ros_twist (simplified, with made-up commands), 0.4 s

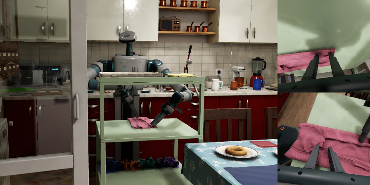R 539 -26 853, -6 48 -88, 100 10 -1, 30. L 709 60 822, 3 -70 -72, 100 2 2, 34. Base. Camera 2793 -467 1301, -97 20 -12, 20 98 1

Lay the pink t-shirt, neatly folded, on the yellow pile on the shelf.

right_twist: {linear: {x: 0.187, y: -0.073, z: -0.011}, angular: {x: 0.17, y: 0.00, z: -0.15}}
right_gripper: {position: 0.030}
left_twist: {linear: {x: 0.000, y: 0.000, z: 0.000}, angular: {x: 0.00, y: 0.00, z: 0.00}}
left_gripper: {position: 0.034}
cmd_vel: {linear: {x: 0.000, y: 0.000}, angular: {z: 0.000}}
